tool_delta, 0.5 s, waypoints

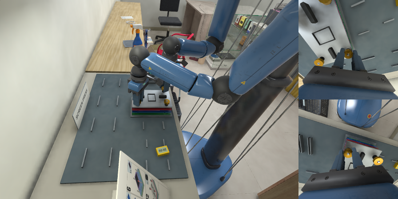R 109 489 630, 0 100 0, 51 0 -86, 26. L -19 489 522, 0 100 0, -44 0 -90, 26. Base. Camera 593, 4 68 74, 100 -6 0

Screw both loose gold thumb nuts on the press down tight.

R501501500499500545490 L500499499500500545490 B500500500
